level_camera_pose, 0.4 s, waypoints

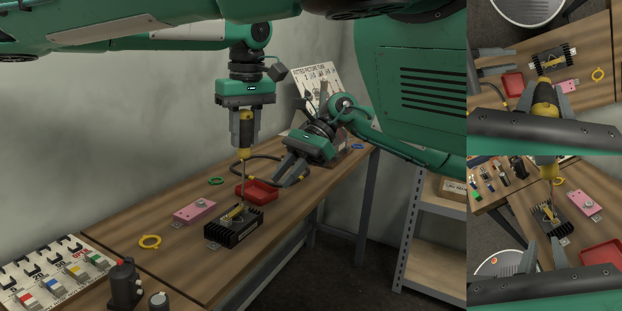R 104 312 676, -65 63 -41, -53 1 85, 24. L 22 212 655, -1 100 0, -91 -1 -41, 31. Camera 414, 0 35 94, 100 0 0
R526578419435563459447501585024 L506553414499600500409499459031

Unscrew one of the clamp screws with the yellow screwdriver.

L505553414499600500404499527000
